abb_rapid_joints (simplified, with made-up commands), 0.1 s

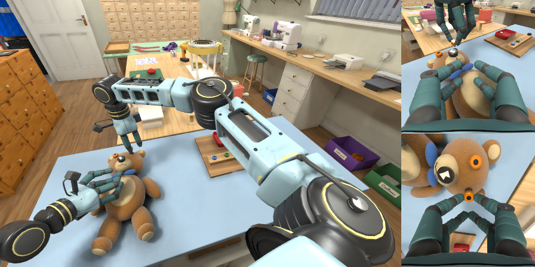R joints 99 22 -106 53 102 -88 44, 610 -199 126, -2 -5 -100, 97 -25 0, 15, tips 19 -14 131, 19 17 132, -19 7 130, -19 -7 130. L joints 98 27 -125 101 118 13 66, 523 -85 117, 39 -85 -34, -91 -42 0, 19, tips 19 18 131, 19 -18 131, -19 -18 131, -19 19 131. Torso joints 643. Base. Head -44 39. Camera 116 -60 553, 55 -54 -64, -70 -72 0
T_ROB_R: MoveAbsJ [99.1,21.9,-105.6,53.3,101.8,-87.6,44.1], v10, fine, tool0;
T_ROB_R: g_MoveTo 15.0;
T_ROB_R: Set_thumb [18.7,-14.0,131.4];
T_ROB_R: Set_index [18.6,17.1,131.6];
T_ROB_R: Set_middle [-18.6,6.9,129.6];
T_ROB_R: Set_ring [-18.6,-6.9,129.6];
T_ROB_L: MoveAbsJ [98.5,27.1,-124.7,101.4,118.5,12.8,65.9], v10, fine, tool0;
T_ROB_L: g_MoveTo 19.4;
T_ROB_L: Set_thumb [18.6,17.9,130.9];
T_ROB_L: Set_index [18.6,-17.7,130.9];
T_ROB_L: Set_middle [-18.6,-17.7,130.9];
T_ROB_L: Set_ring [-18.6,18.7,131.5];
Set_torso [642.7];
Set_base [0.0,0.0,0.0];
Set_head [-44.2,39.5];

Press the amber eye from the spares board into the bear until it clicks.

T_ROB_R: MoveAbsJ [98.2,22.0,-105.6,53.5,101.3,-86.7,44.4], v60, fine, tool0;
T_ROB_R: g_MoveTo 0.3;
T_ROB_R: Set_thumb [18.7,-8.5,129.7];
T_ROB_R: Set_index [18.6,8.0,128.8];
T_ROB_R: Set_middle [-18.6,4.8,128.9];
T_ROB_R: Set_ring [-18.6,-4.7,128.9];
T_ROB_L: g_MoveTo 19.9;
T_ROB_L: Set_thumb [18.6,17.6,130.9];
T_ROB_L: Set_index [18.6,-18.4,131.4];
T_ROB_L: Set_middle [-18.6,-18.4,131.4];
T_ROB_L: Set_ring [-18.6,18.7,131.4];
Set_base [0.0,0.1,0.0];
